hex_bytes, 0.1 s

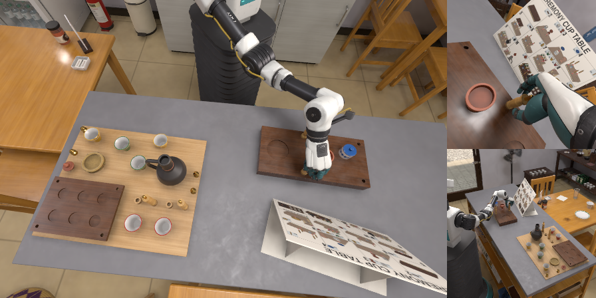R 326 678 236, 0 100 0, 24 0 -97, 36, tips 15 21 124, 24 72 125, 6 73 125, -10 41 61, -22 40 55. Base. Camera 791, 2 91 40, 100 -3 0

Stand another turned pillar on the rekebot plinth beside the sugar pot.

800800800800800800A15800800800800800800800800800800800800800800800800800800
